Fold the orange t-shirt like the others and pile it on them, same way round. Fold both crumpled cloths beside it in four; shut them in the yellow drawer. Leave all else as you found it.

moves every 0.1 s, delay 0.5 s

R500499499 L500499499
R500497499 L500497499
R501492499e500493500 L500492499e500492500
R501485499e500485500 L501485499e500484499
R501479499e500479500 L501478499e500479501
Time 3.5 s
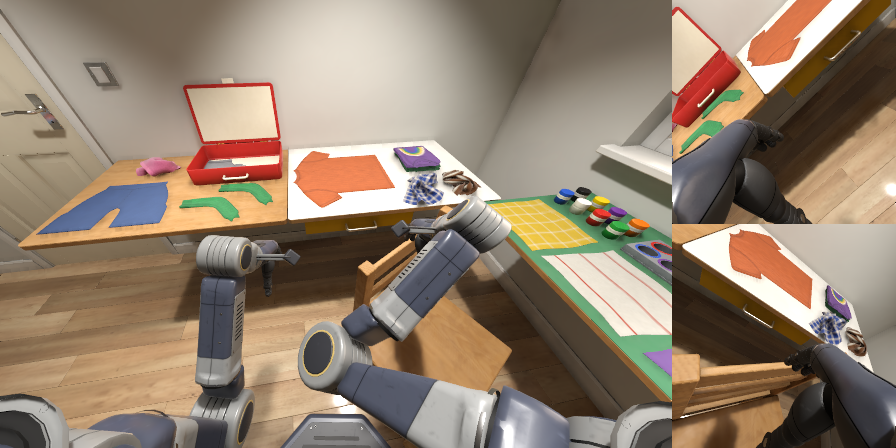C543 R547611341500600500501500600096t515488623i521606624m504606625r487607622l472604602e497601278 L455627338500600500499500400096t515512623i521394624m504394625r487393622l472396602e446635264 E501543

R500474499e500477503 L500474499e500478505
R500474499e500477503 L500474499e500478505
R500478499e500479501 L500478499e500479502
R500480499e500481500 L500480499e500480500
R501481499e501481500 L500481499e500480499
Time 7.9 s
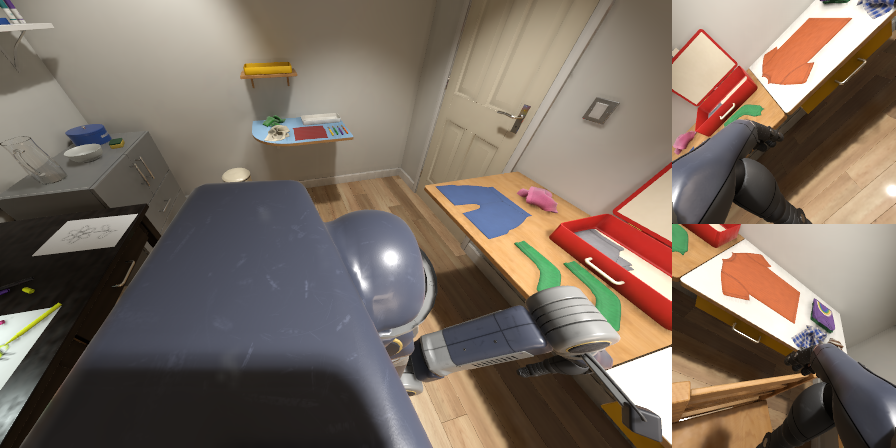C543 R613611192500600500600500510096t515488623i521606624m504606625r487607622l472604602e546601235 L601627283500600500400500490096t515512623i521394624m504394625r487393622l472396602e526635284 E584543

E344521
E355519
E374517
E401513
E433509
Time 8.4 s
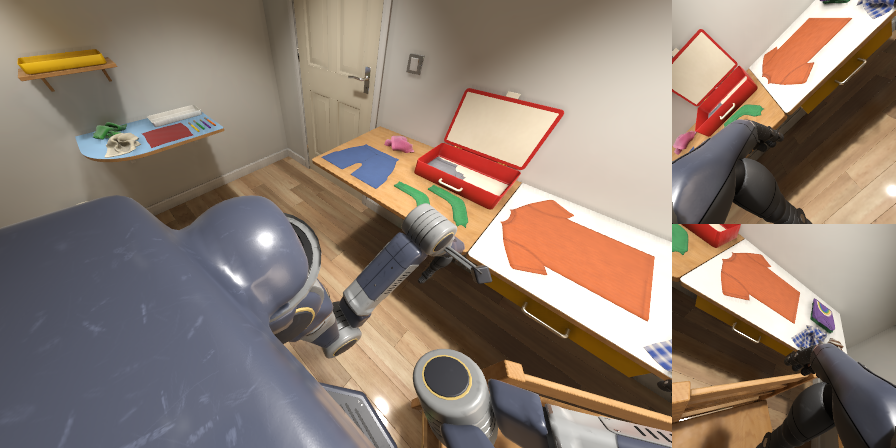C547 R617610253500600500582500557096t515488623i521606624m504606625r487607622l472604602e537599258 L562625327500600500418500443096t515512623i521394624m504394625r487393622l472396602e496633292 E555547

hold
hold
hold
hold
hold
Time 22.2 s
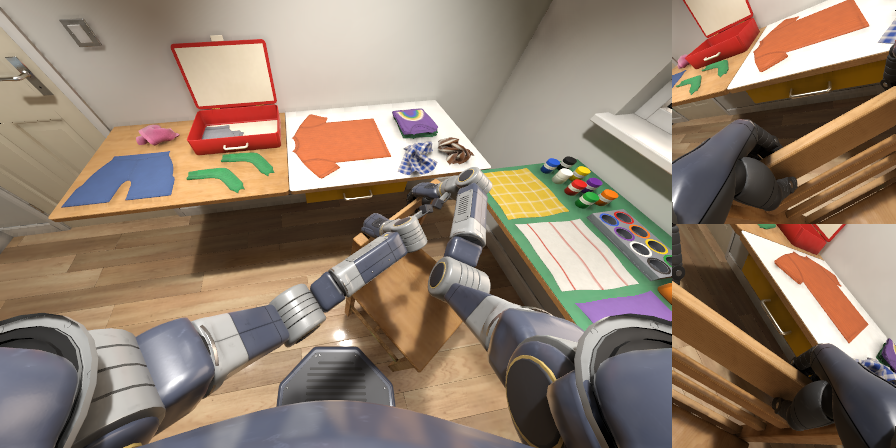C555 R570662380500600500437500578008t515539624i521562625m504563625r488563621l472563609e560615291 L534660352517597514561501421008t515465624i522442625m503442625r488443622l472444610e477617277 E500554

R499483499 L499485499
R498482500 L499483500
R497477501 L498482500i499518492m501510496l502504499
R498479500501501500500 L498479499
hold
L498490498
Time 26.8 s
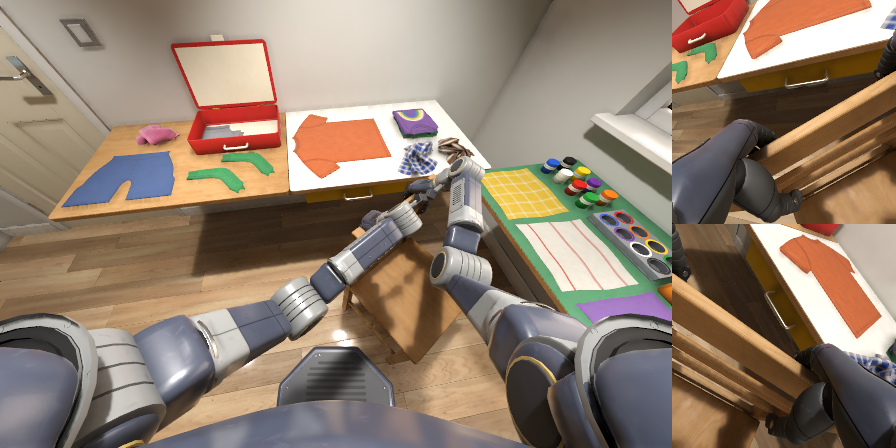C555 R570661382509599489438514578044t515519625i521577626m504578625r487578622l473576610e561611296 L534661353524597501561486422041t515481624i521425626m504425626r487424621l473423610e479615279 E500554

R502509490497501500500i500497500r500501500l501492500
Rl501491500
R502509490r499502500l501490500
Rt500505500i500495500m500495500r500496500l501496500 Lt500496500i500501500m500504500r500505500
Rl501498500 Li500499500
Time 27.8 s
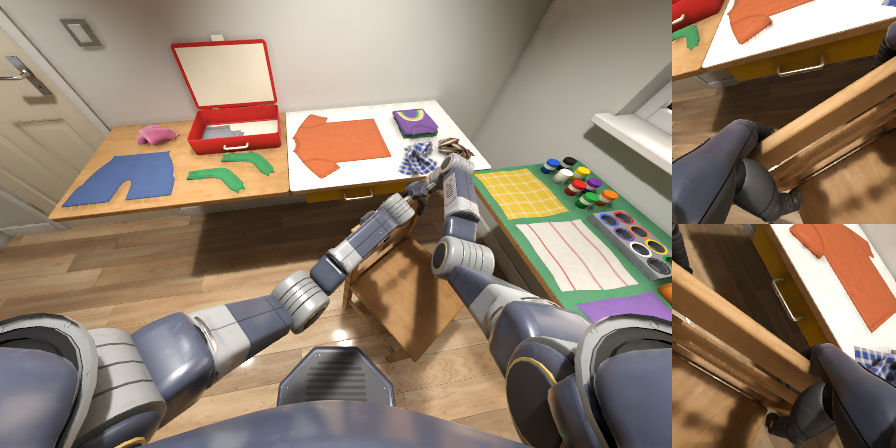C555 R570664383515597482440524576038t515521625i521574625m504572625r488574621l471581609e561607300 L534663354528596490559475423038t515480624i521425625m504427625r487427621l472422609e480613282 E500554

Rt500505500m500501500 Lt500497500m500504500
Lt500497500m500499500
Rt500504500 Lt500497500m500499500
Rt500504500 Lt500497500
Rt500504500 Lt500497500
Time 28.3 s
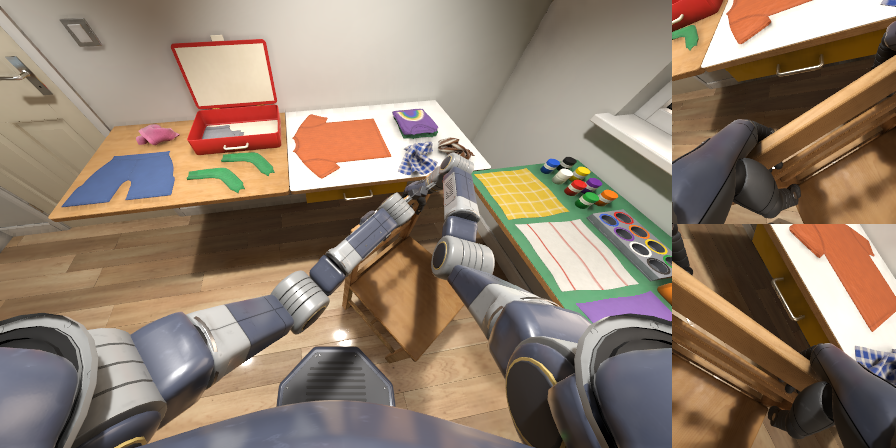C555 R570664383515597481440524576029t515528625i521575625m504567625r488573621l472582609e561606300 L534663354528595490559475423032t515475624i521424625m504433625r487432622l472422609e479613282 E500554

Rt500504500 Lt500497500
Rt500504500 Lt500497500
Rt500504500
Rt500504500 Lt499497500
Rt500504500
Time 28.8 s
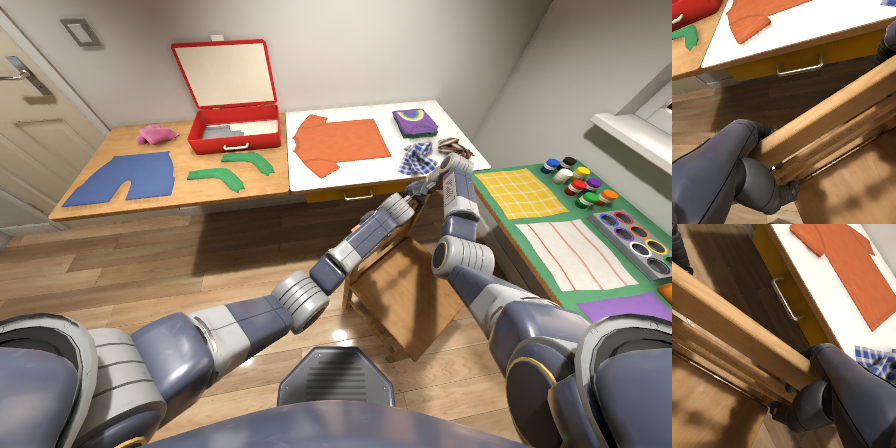C555 R570664383515597481440525576023t515534625i521576626m504569625r488574621l472583609e561606300 L534663354528595490558475423027t515470624i521423625m504433625r487430622l472422609e479613282 E500554

Rt500503499i500498500m500499500 Lt500497500
Rt501512495i500492499m500496499r500499500 Lt500497500
Rt503524488i500485497m500492498r500497500l500497500
Rt504530482i499480495m500490496r500496499 Lt500497500
Rt503521486r500496499l500497501 Lt500497500
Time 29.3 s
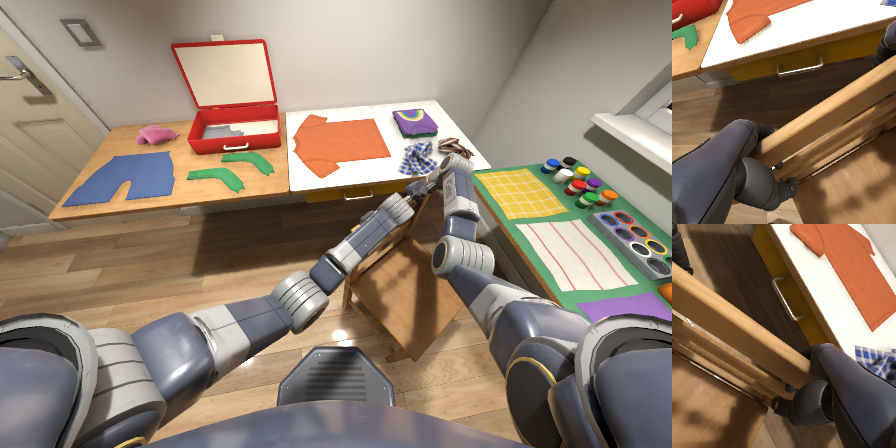C555 R570664383515597481440525576017t516540625i521576626m504569625r488574621l472583609e561606300 L534663354528595490558474423023t515466624i521423625m504433625r487430622l472422609e479613282 E500554

Rt502513491i499483495m501493497r500496499l500496501 L500510493
Ri500484496r500497500 Lt500497500
Rm500495499l501498500
Ri500486497r500498500 Lt500497500
Rr500498500 Lt500499500
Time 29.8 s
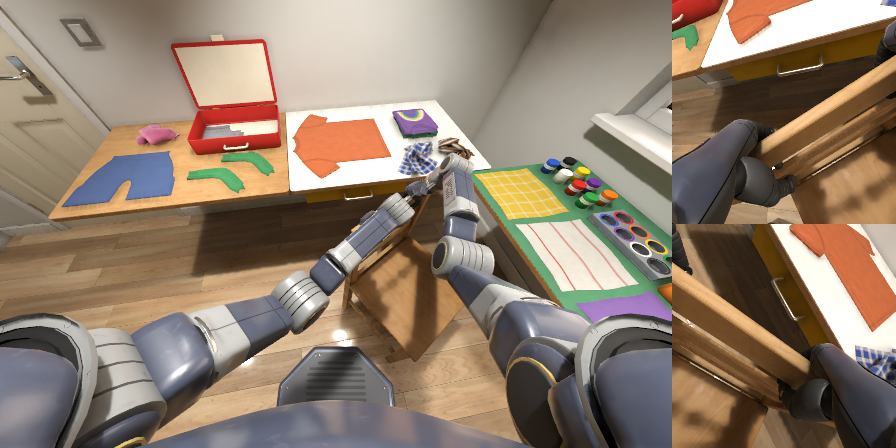C555 R570664383515597481440524576000t517559616i521570624m504564624r488571621l472581609e561606300 L534663353528595490559475423019t515462624i521423625m504433625r487430622l472422609e479613281 E500554

Rt502514491 Lt501493497i500505500m500504499r500501500
Ri499485496r500497500 Lt502481492i500512499m500507498r500503499l500502500
Lt504470484i499518497m500510497r500504499
Lt504473484i499518496m501510497r500504499l501503500
Rr500497499 Lt503480487i499516495m501509497r501503500l501503500
L500508493501498498500r501503500
Li500514496
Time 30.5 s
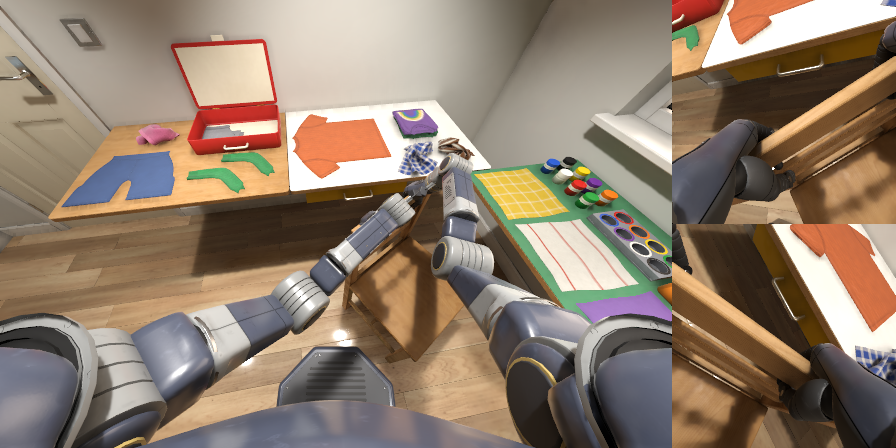C555 R570665383516597481440525576000t517559617i521569624m504562624r488569621l472580609e561607300 L534663354528596490559475423010t516455623i521425625m504434625r487431622l472422609e480613282 E500554

Li500513497r500503499l500502500
Rr500499500l500499500 Lt502480488
hold
R502506491t502515491 L500507493
R502503491r500498500l500499500 L500504493t502480487r500501500l502502500
R502500491 L500502493
R502498492m501496499 L500499494
R502496492t503515490 L499497494
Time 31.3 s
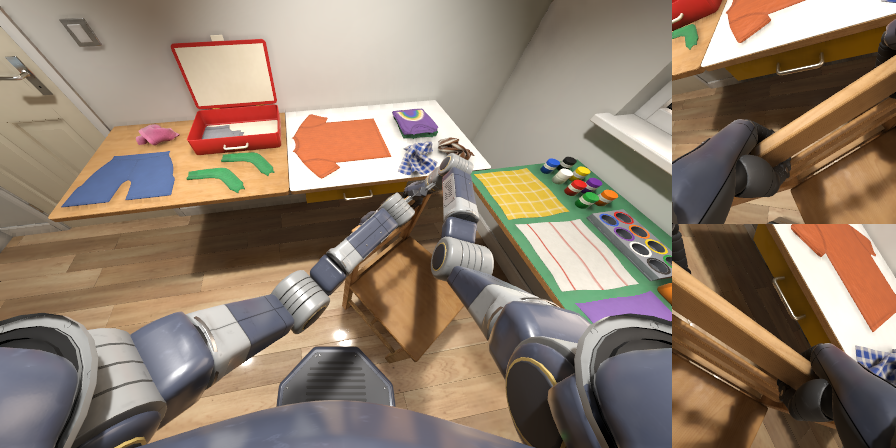C555 R570665382516597481440525576000t517559617i520567624m504561623r488567621l472579609e561607299 L534664353528595489559474423000t517444619i521432624m505440624r488437620l471426609e480613282 E500554

R501494493r500497499l500498500 L499495495
R500492494t503516490i500485496m500496499 L498493496
R500491495 L497491497
R500489496 L497490498t503479486m500506498r500502500l500501500
R500487497 L497488499
R500485497t503517489i500484496m500493498l501498500 L497486500
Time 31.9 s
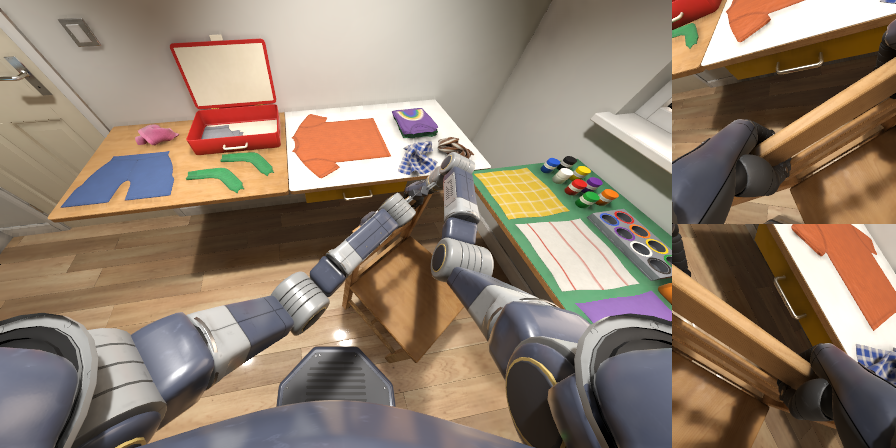C555 R570663381516597480440526576000t517559617i520567624m504561624r487567621l472579609e560607298 L534663352528595489559474424000t517444619i521432624m505440624r488437620l472426609e479614280 E500554

R500484498 L497485501
R499485498 L496485501t503477485r500502500l500502500
hold
R499490499
hold
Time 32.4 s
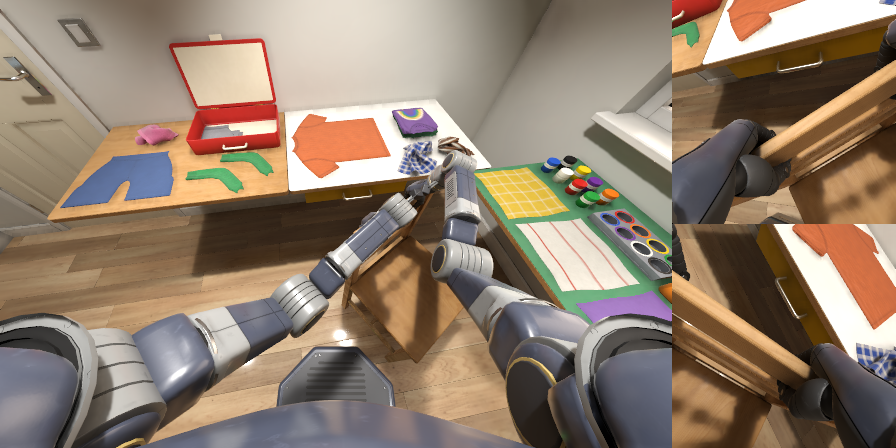C555 R570662379516596478440527575000t517558618i520568624m504561624r487567621l472579609e560608298 L534661350529595489559473424000t517445620i521433624m504441624r488437621l472427609e478614279 E500554

Lr500503499
B498500503
B491501515
Rt503519488i499484495m500493497l500498500 B481502532
B471503547
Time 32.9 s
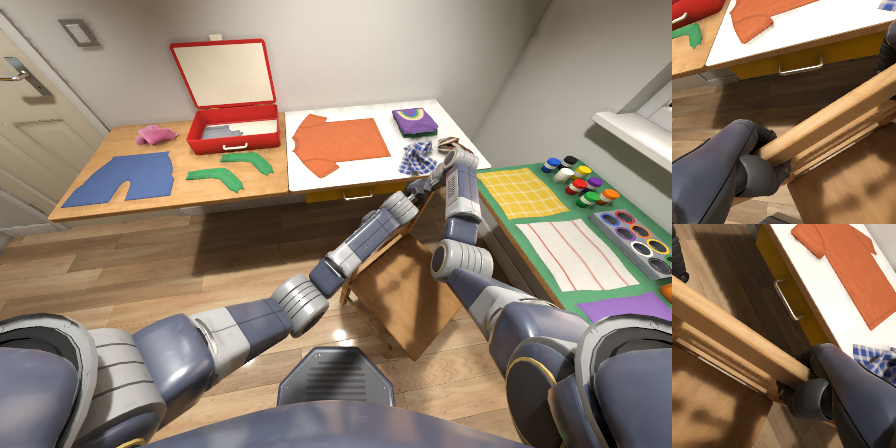C555 R570660379516596478440527575000t517558618i521567624m504561624r487566621l473579609e560608298 L534659350529595489559473424000t516445620i521433624m504441624r488438621l472427609e478614279 E500554

R496489493 B464504558
Lt503476484 B460504564
B460504565
Lt503477485i499513496m500506497r500503499l501503500 B463504560
B470503550
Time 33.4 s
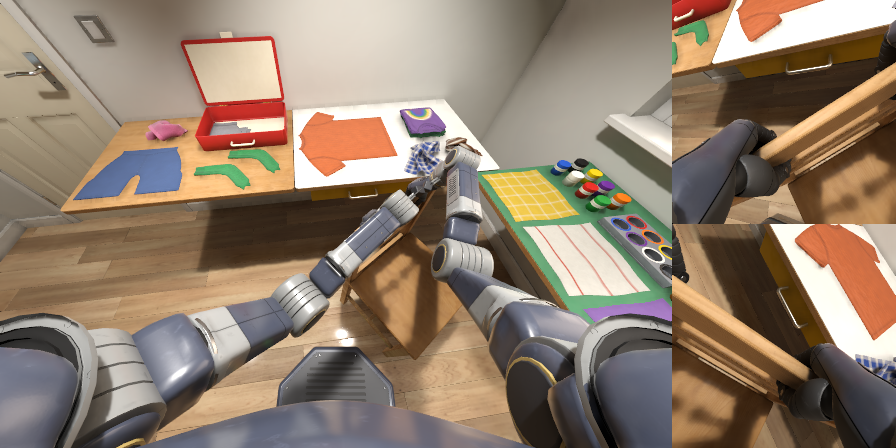C555 R570659379515596478440526576000t517558618i521567624m504560624r487566621l473578609e559607296 L534659350529595489559473424000t517445620i521433624m504441624r488439621l472427609e477614278 E500554

B479502535
B490501518
hold
hold
hold
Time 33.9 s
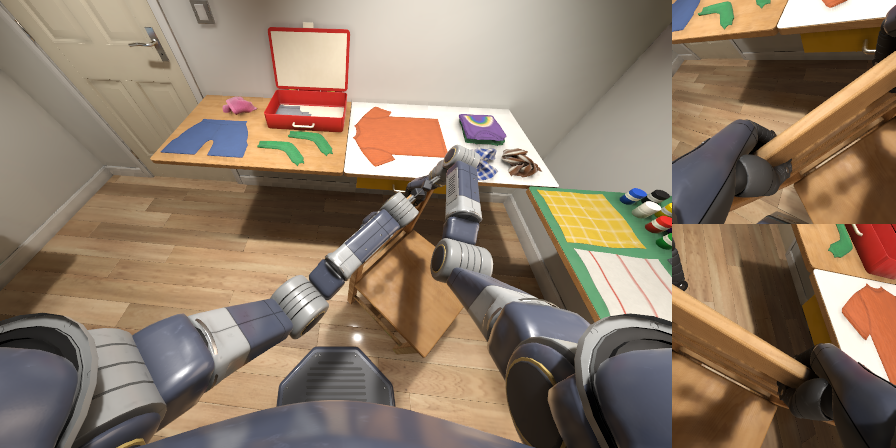C555 R570657380517596479440527575000t516558619i520567624m504560624r487566621l472579609e560607299 L535660349530595489559473424000t517446620i521434624m504442623r487439621l472428609e478615279 E500554

hold
hold
hold
R501498495
hold
